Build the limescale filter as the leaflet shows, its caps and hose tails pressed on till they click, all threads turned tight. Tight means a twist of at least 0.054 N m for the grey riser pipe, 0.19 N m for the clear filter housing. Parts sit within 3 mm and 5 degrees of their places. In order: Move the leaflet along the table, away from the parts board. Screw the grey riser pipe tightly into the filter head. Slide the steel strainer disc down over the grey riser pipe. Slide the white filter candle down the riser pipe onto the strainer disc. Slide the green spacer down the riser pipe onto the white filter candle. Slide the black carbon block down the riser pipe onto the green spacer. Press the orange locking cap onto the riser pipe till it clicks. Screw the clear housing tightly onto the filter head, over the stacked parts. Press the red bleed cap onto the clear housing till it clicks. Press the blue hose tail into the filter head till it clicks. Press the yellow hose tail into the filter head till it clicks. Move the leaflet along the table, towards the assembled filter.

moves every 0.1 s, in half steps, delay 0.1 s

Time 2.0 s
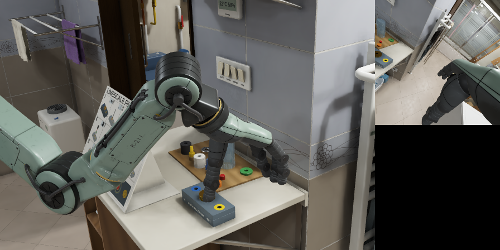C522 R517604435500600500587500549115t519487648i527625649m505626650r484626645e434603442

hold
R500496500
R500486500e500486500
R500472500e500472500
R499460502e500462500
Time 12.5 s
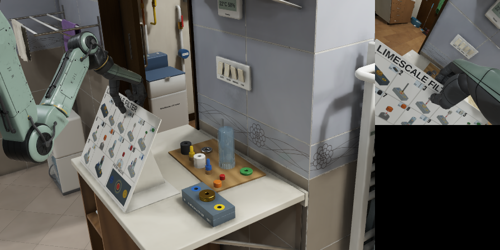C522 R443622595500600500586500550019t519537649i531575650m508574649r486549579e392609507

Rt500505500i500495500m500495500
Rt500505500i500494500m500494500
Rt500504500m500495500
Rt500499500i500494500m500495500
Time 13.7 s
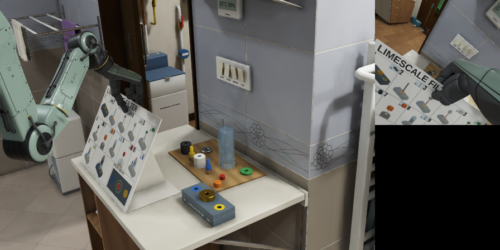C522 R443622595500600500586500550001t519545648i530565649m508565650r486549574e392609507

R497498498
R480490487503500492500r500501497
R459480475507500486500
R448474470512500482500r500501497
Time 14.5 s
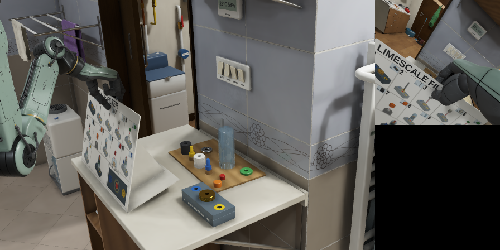C522 R429615587517598510585480549000t520546648i531565649m508565650r486551568e386610492

R441478470511500483500
R438476492508502484500
R438476521505504489500
R445486550503508495500
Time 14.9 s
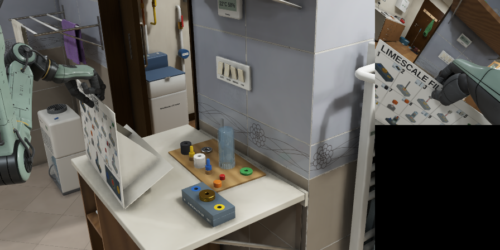C522 R416610583530594517582466546000t520546648i531565649m508564649r486551568e387610482

R453494572501510498500
R455496578500508500500
R456496574499508502500
R456498570500510500500
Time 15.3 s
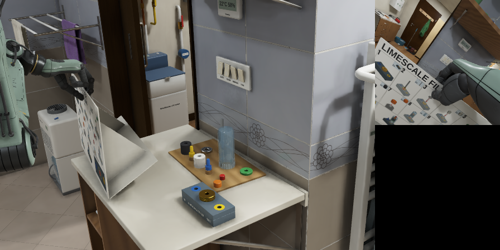C522 R406609599532593515584464541000t520546648i531565649m508564649r486551568e384610499

R456498570502510501500
R458498571502508501500
R464500565500506500500
R483514544499504502500t500513496m500493496r500501499
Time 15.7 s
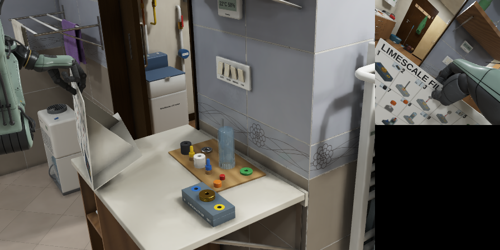C522 R397610614533593513587464534000t520546648i531565649m508564650r486551568e378607518

R507524522498502506500
R534522513497500512500
R552512515496498517500
R559510520494498520500
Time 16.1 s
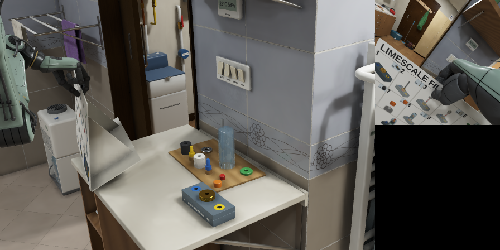C522 R400614620528596510590471534000t520546648i531565649m509564649r486552567e377605524

R559512522494500520500
R555514522493500517500
R550516519495500516500
R547518516496500514500
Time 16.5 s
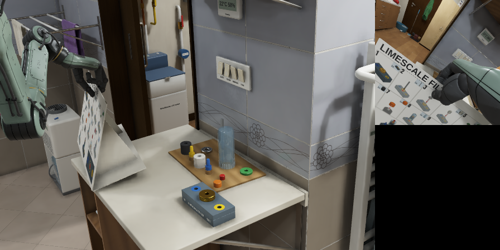C522 R412617624513599505593486535000t520546648i531565650m509564649r486552567e383603529

R545520515496500514500
R542520516494500513500
R539518514495500511500
R523512508498500506500
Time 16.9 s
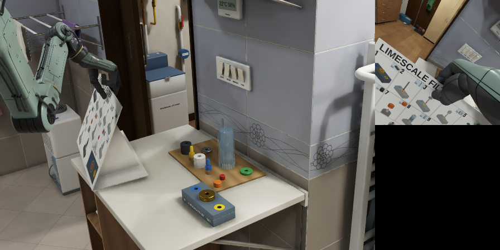C522 R421621628501600500594499535000t520546648i531566650m509565650r486552567e388601534

hold
hold
hold
Rt501509497i499495498m499494497
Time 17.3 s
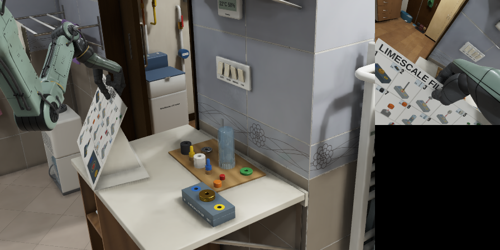C522 R423622628499600500594501535000t520546648i531566650m509565650r486552567e390600536

R500504500t500503499i500498499m500498499
Rt500499500i500501500m500501500
hold
Rt500499500
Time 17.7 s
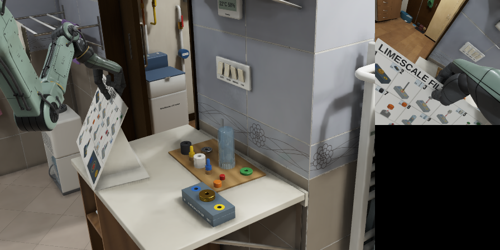C522 R423622628499600500594501535002t520545648i531568650m509566650r486552567e390601536

Rt500499500i500501500m500500499
Rt500497500i500503500m500503500
Rt500492500i500507500m500509500r500499504
Rt500489500i500511499m500513499r500497507
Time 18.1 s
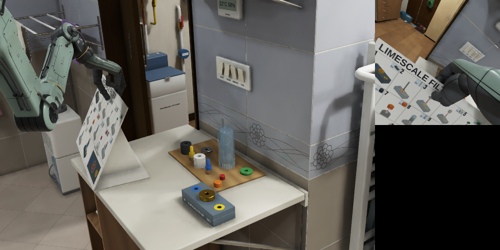C522 R423622628500600500594500535006t520544648i531569650m509568650r486552567e390601535

Rt500492500i499511499m499510499r501497508
Ri500505500m499504500r500498508
Ri500500501
R502496501m500499501r500500503
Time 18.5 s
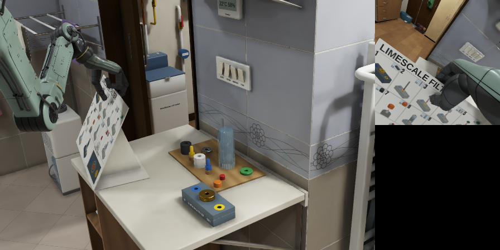C522 R423622628500600500594500535027t519534648i531581649m508580649r486548577e390601535

R509484504r500500502
R517470507
R519462508
R520458506
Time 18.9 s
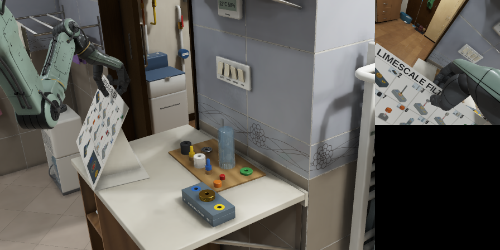C522 R425618629500600500594500535026t520534648i531579650m508579650r486548580e390600537

R520454506
R516452505
R511454505
R509462504
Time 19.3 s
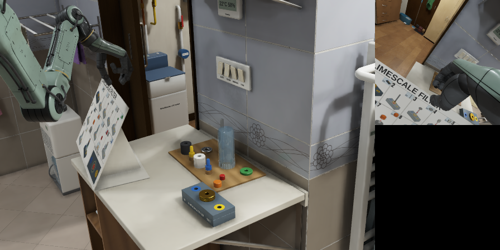C522 R429608630500600500594500535026t520534648i531579650m508579650r486548580e392597543

R506478502
hold
R500498500
hold
hold
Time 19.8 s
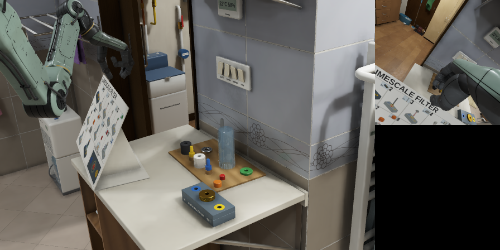C522 R430604631500600500594500535026t520534648i531579650m508579650r486548580e393595546

hold
Rt500499501i500502501m500499499
Rt499489503i498514503m499490493
Rt500473503i495530503m498475472
Rt500462499i491538498m500475452
Rt501465496i492530495m500486456
